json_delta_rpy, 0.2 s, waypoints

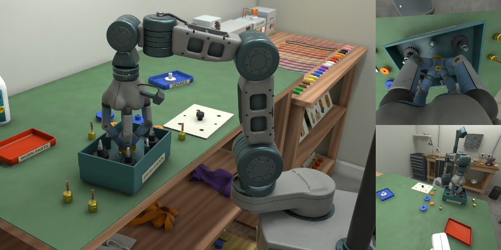R 513 171 1142, 0 0 -100, 91 42 0, 7, tips 0 -13 156, 13 0 157, 0 13 158, -14 0 157. Base. Camera 150 1064 1653, 21 -87 -44, -97 -26 5

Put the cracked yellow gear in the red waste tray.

{"arm": {"position": {"x": -0.8, "y": 0.7, "z": 2.9}, "rotation": {"roll": 0.0, "pitch": 0.0, "yaw": 11.0}, "grip": 0.00, "thumb": {"thumb_x": 0.0, "thumb_y": 17.8, "thumb_z": -11.4}, "index": {"index_x": -30.8, "index_y": 1.0, "index_z": -21.9}, "middle": {"middle_x": 0.0, "middle_y": -33.8, "middle_z": -23.9}, "ring": {"ring_x": 28.8, "ring_y": 1.0, "ring_z": -20.8}}}
